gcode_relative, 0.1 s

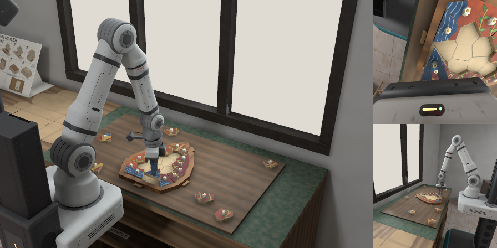R 389 -72 818, 1 0 -100, 89 47 0, 13. Base. Camera -787 -958 1849, 74 46 -49, 53 -85 0

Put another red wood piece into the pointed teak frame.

G91 G1 X-0.1 Y0.2 Z-2.8 A-0.1 B0.0 C0.3 S6.1
